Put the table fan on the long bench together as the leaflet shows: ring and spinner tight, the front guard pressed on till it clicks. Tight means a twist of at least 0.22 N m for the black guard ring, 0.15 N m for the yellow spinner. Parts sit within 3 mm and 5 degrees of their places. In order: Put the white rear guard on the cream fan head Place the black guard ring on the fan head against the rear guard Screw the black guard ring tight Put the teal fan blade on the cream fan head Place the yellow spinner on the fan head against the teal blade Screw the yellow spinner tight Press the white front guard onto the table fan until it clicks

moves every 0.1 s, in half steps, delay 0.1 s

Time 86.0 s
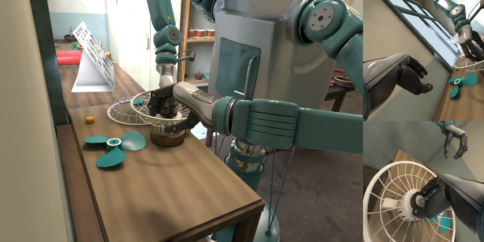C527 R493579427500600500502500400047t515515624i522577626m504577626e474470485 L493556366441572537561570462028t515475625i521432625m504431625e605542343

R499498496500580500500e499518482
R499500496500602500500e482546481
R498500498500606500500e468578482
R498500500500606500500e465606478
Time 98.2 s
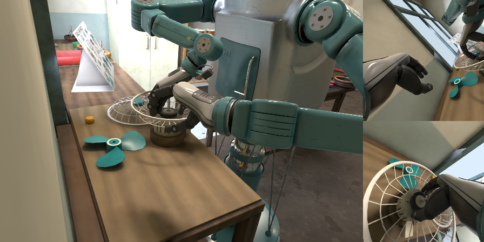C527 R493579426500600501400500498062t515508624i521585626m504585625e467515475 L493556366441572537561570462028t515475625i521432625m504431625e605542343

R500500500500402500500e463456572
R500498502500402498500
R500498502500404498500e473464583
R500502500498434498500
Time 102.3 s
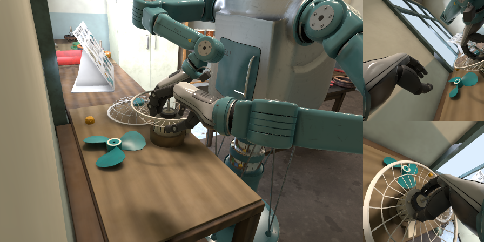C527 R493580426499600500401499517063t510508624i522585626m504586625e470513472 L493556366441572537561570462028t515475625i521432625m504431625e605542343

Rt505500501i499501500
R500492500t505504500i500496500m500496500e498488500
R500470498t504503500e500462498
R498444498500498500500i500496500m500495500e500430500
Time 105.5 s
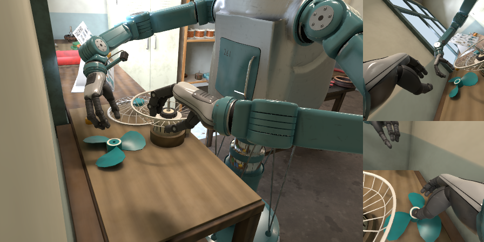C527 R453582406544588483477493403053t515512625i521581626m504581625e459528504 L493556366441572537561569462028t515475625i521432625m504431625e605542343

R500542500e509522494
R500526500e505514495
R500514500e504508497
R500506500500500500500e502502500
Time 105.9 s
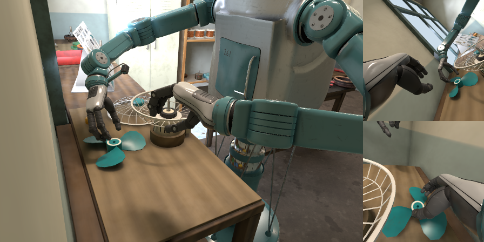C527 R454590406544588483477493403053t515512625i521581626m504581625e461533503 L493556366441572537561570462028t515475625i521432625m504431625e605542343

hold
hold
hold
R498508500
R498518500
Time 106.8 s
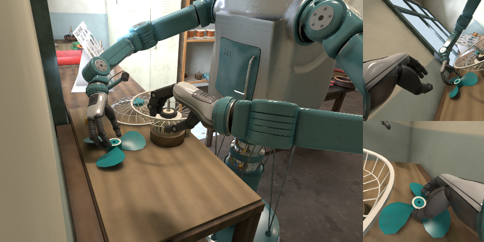C527 R454596406544588483477493403053t515512625i521581626m504581625e463537501 L493556366441572537561570462028t515475625i521432625m504431625e605542343

R498516500
R500512500
hold
R500502498
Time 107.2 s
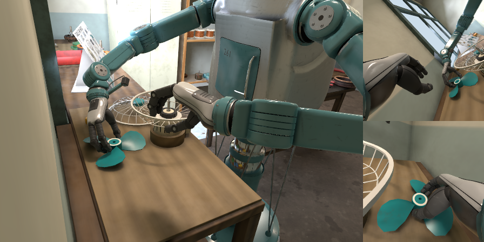C527 R453599406544588483477493403053t515512625i521581626m504581625e464539500 L493556366441572537561570462028t515475625i521432625m504431625e605542343

R500502500
hold
R500500500
hold
Rt500503500i500497500m500497500
Rt500505500i500495500m500495500
Ri500495500m500495500
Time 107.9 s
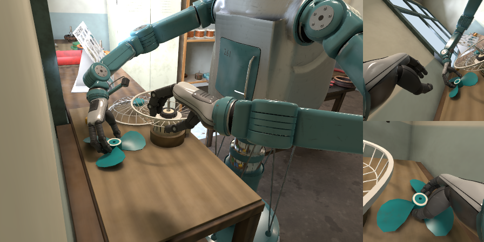C527 R453600406544588483477493403052t515513625i521580626m504580625e464540500 L493556366441572537561570462028t515475625i521432625m504431625e605542343

Rt500505500i500494500m500495500
Rt500505500i500494500m500495500
Ri500494500m500495500
Rt500499500i500499500m500495500
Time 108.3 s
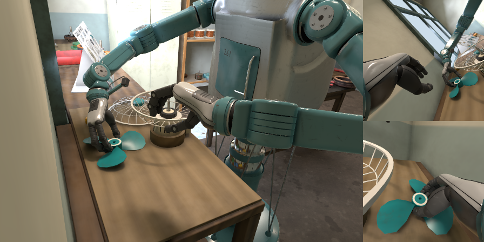C527 R453600406544588483477493403041t515518625i521574626m504574625e464540500 L493556366441572537561570462028t515475625i521432625m504431625e605542343

Rm500495500
Rt500503499i500496499m500500499
Rt500510498i499493498m500500499
Rt501516497i499490498m500498499
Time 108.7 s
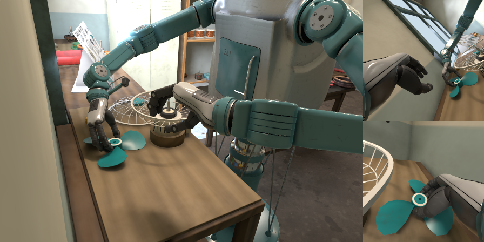C527 R453600406544588483477493403040t515516625i521573626m504570625e464540500 L493556366441572537561570462028t515475625i521432625m504431625e605542343

Rt501516497i499490498m500496499
Ri500489498
Rt502515498
R500496500m500496499
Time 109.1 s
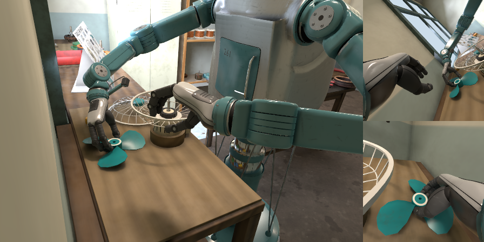C527 R453600406544588483477493403037t515519624i521572625m504570625e464540500 L493556366441572537561570462028t515475625i521432625m504431625e605542343

R500492500t502516498i499488498
R500484500t502516497
R500478500i499488497m500495499
R500476500t502517497
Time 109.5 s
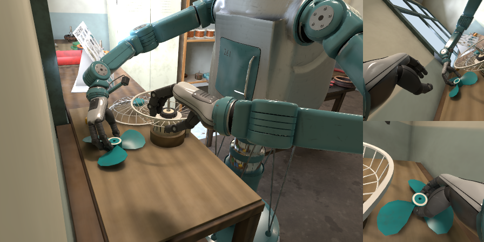C527 R453598406544588483477493403037t515519625i521572626m504570625e464539500 L493556366441572537561570462028t515475625i521432625m504431625e605542343

R500480500
R498486500
R500492500
hold
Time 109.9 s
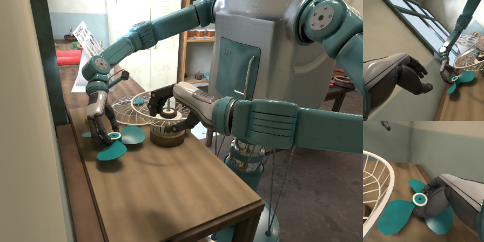C527 R453594406544588483477493403037t515519625i521572625m504570625e463537501 L493556366441572537561570462028t515475625i521432625m504431625e605542343

hold
hold
R480488504
R459476508
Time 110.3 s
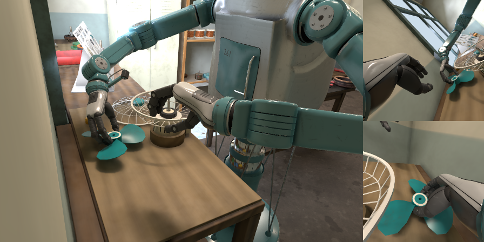C527 R453593406544588483477493403037t515519625i521572625m504570625e463536502 L493556366441572537561570462028t515475625i521432625m504431625e605542343

R439460510
R435448511502500502500
R452426507e486452492
R480408504e481444508
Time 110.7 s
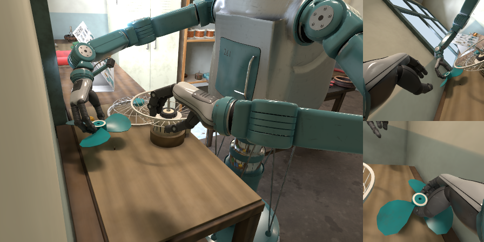C527 R441584408544588484477493403037t515519625i521572625m504570625e462533499 L493556366441572537561570462028t515475625i521432625m504431625e605542343

R496398503e481442516
R507400503e484448521
R535422514e484458544
R566450526500502500500e486466566
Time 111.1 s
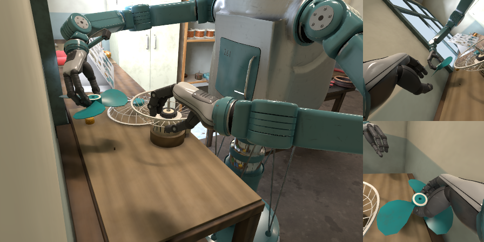C527 R441564409543589484477493403037t515519625i521572625m504570625e458521502 L493557366441572537561570462028t515475625i521432625m504431625e605542343

R586476534500504498500e490472575
R595490537500504498500e495480568
R597500536e499482559
R597498536500502500500
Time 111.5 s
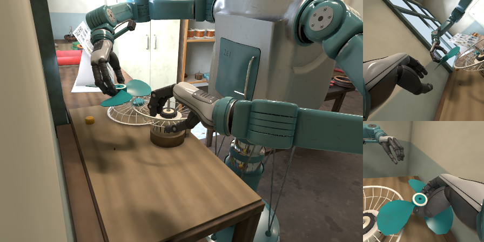C527 R459559415543589483474493404037t515519625i521572625m504570625e456515517 L493556366441572537561570462028t515475625i521432625m504431625e605542343

R597500538500504498500
R595500537
R586500532502502498500
R574498526
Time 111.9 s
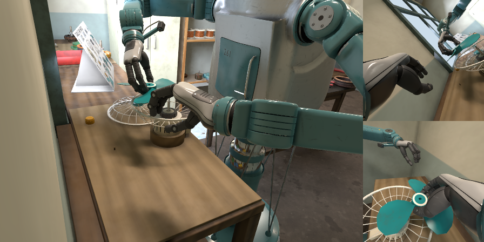C527 R479559423542589481472493404037t515519625i521572625m504570625e457511526 L493556366441572537561570462028t515475625i521432625m504431625e605542343

R557500522500502500500e502492510
R542502516
R526508509
R513512506502500498500
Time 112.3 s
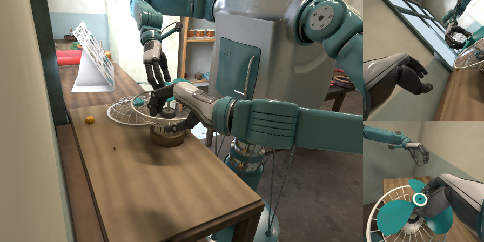C527 R490559427542589481471493405037t515519625i521572625m504570625e457509529 L493556366441572537561570462028t515475625i521432625m504431625e605542343

R504510501
R500506500
R500502500
hold
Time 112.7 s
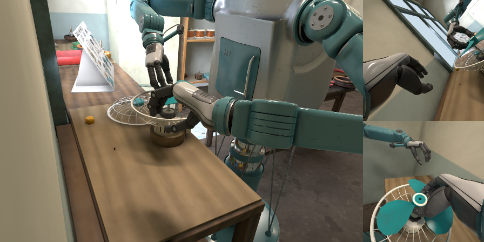C527 R491561427543588481471494405037t515519625i521572625m504570625e457511529 L493556366441572537561570462028t515475625i521432625m504431625e605542343

hold
R500504500
R500508498
R502514498
R502518500
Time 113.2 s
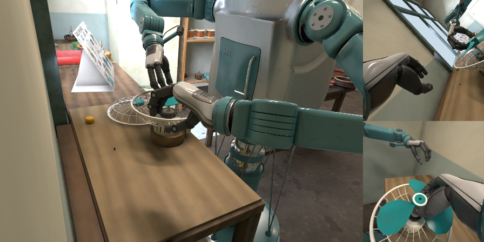C527 R491563427543589481471494405037t515519625i521572625m504570625e457511529 L493556366441572537561570462028t515475625i521432625m504431625e605542343

R500520502
R498520500
R500520500
R500520500
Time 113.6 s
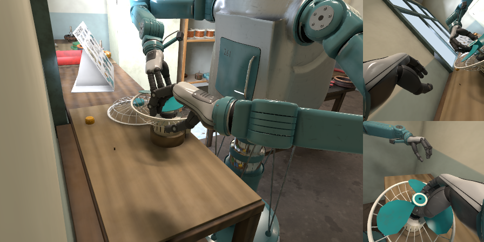C527 R491567427543588481471494405037t515519625i521572625m504570625e458514528 L493556366441572537561570462028t515475625i521432625m504431625e605542343

R500522500
R500522500
R500518500
R500514500
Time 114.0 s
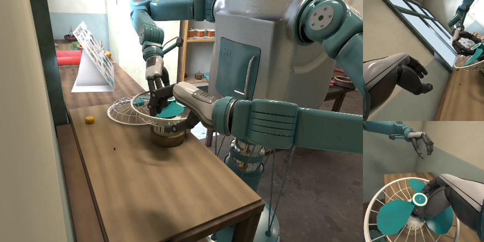C527 R492571427543588481471494405037t515519625i521572625m504570625e458517528 L493556366441572537561570462028t515475625i521432625m504431625e605542343

R500510500
R500506500
R500504500
hold
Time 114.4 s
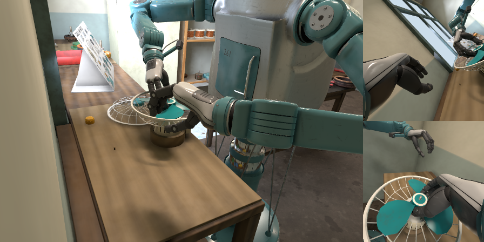C527 R492573427543588481471494405037t515519625i521572625m504570625e458518528 L493556366441572537561570462028t515475625i521432625m504431625e605542343

hold
R500502500t501509499i500494499m500498499
Rt499500500i500500501m500500501
R500500500t500499500i500501500m500501500
Rt500499500i500501500m500502500
Rt500498500i500502500m500502500
Rt500498500i500503500m500503500
Rt500495500i500506500m500507500
Rt500498500m500507500
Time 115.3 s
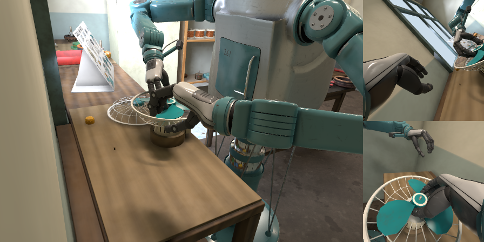C527 R492573427543588481471494405044t515515625i521576626m504573625e458518528 L493556366441572537561570462028t515475625i521432625m504431625e605542343

Ri500503500
hold
R500496500t501504500i500497500m500497500
R500478500t501506499i500497499m500498499
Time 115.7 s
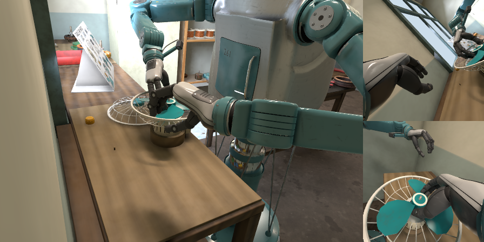C527 R492573427543588481471494405051t515513625i521580626m504579625e458518528 L493556366441572537561570462028t515475625i521432625m504431625e605542343

R494456501500500502500t500503500m500498500e497466505
R471446508501496506500t500505500i500497500m500499500
R441448513502490512500t499500500i500500501
R416466518503484518500t500499500
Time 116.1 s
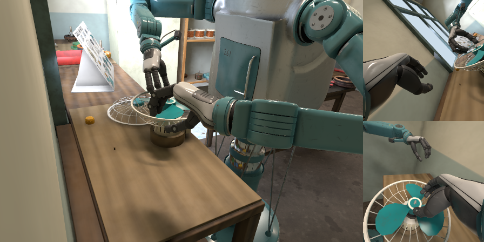C527 R487564428540590483473494404042t515519625i521576625m504577625e458512529 L493556366441572537561570462028t515475625i521432625m504431625e605542343

R403484523504482520500i500501500
R395494526504482522500
R395494526504480522500
R397496524504480522500
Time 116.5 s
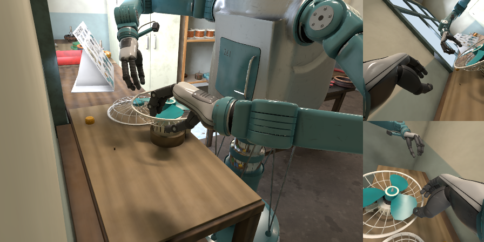C527 R466561434529595490486494401044t515517624i521577626m504576625e459508534 L493556366441572537561570462028t515475625i521432625m504431625e605542343

R397496524504480522500
R395496524505482524500
R397498526505482524500
R399506526505482524500e496500480
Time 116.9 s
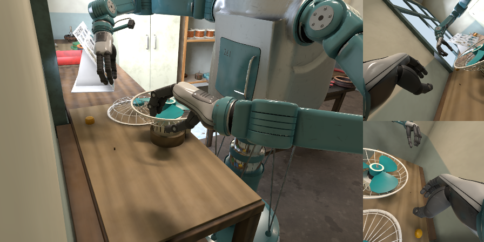C527 R444560440515599496501496400044t515517624i521577626m504576625e458509533 L493556366441572537561570462028t515475625i521432625m504431625e605542343

R405522523504482522500e495506473
R424552519503486518500e495522473
R447582512502490512500e497538476
R471598508e501544482
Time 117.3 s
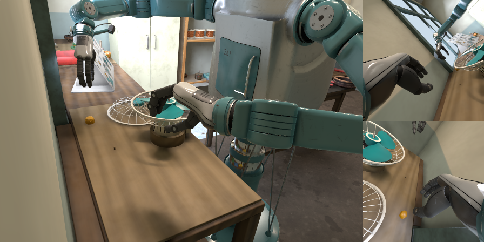C527 R426568445502600499512499401044t515517624i521577626m504576625e457512528 L493557366441572537561570462028t515475625i521432625m504431625e605542343

R490598502
R500582500500500502500
R502562500
R500544500
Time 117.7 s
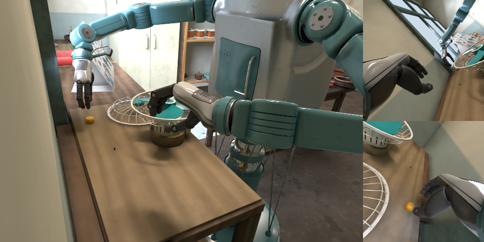C527 R423586445500600500514500401044t515517624i521577626m504576625e458521524 L493556366441572537561570462028t515475625i521432625m504431625e605542343

R500532500
R500518500
R500508500
hold
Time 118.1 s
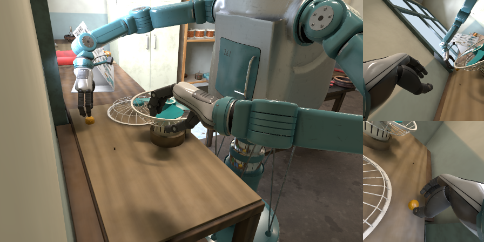C527 R423592445500600500514500401044t515517624i521577626m504576625e458525523 L493556366441572537561570462028t515475625i521432625m504431625e605542343

hold
hold
R500508500
R500518500
R500530500
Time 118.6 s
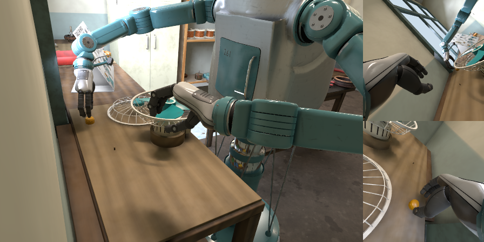C527 R423593445500600500514500401044t515517624i521577626m504576625e458525523 L493556366441572537561570462028t515475625i521432625m504431625e605542343

R500534500
R500528500
R500522500
R500516500
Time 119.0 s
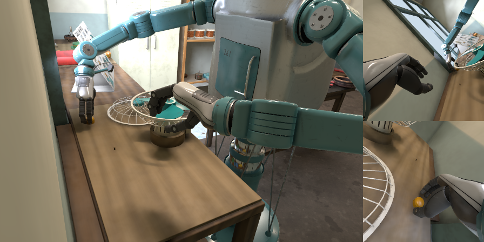C527 R423599445500600500514500401044t515517624i521577626m504576625e459529521 L493556366441572537561570462028t515475625i521432625m504431625e605542343

R500512500
hold
R500504500
hold
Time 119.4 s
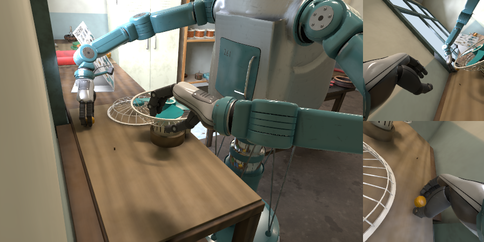C527 R423601445500600500514500401044t515517624i521577626m504576625e460531521 L493556366441572537561570462028t515475625i521432625m504431625e605542343

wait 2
Rt500505500i500494500m500495500
hold
Rt500505500i500494500m500495500
Rt500505500i500494500m500495500
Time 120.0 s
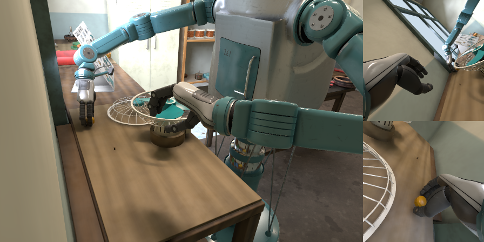C527 R423602445500600500514500401037t515520625i521572626m504573625e460531520 L493556366441572537561570462028t515475625i521432625m504431625e605542343

Rt500504500i500494500m500495500
Rt500504500i500494500m500495500
Rt500505500i500494500m500495500
Rt500500499i500499500m500495500
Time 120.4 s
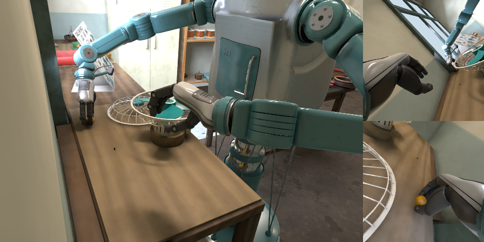C527 R423602445500600500514500401027t515525625i521566626m504567625e460531520 L493556366441572537561570462028t515475625i521432625m504431625e605542343

Rt500502499i500497499m500499500
Rt500507498i500494498m500499499
Rt501513498i499492498m500498499
Rt501514498i499492498
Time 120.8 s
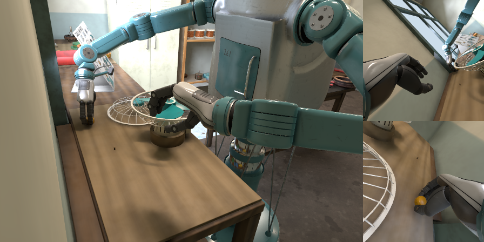C527 R423602445500600500514500401025t515524624i521564626m504565625e460531521 L493556366441572537561570462028t515475625i521432625m504431625e605542343

Rm501497499
Rt501512497i500491497
hold
R500498500t501513496m500496498
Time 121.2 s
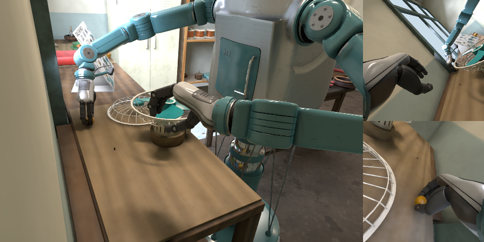C527 R423602445500600500514500401023t515526625i521564626m504565625e460531521 L493556366441572537561570462028t515475625i521432625m504431625e605542343

R500496500
R500488500
R500480500e495482505
R500476500t502514497i499491498
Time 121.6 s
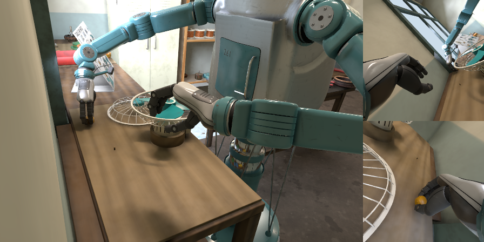C527 R423601445500600500514500401023t515526624i522564625m504565625e459530521 L493556366441572537561570462028t515475625i521432625m504431625e605542343

R500478500
R500484500
R500490498
hold
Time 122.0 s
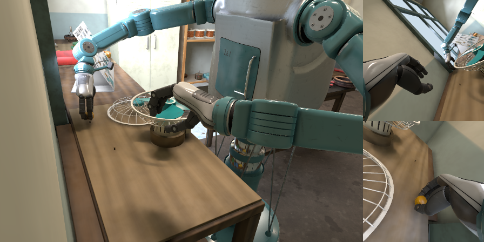C527 R423596445500600500514500401022t515527624i522564626m504565625e459527522 L493556366441572537561570462028t515475625i521432625m504431625e605542343

R500498500
hold
hold
hold
